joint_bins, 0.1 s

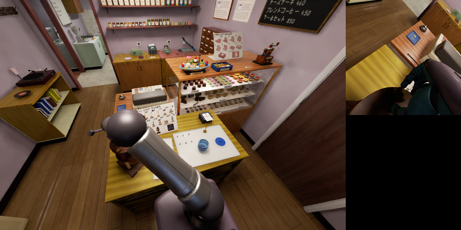R joints -45 47 -14 80 -17 22 42, 594 357 324, -2 -1 -100, 98 20 -2, 20, tips 16 22 124, 15 71 125, 6 43 73, -9 40 63, -22 39 58. Torso joints 909. Base. Camera 20 132 978, 68 -22 -70, -30 -95 0

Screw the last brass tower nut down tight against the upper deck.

156 132 163 125 125 130 89 52 128 128 128 128 128 128 128 128 128 127 128 129 128 128 128 128 128 128 128
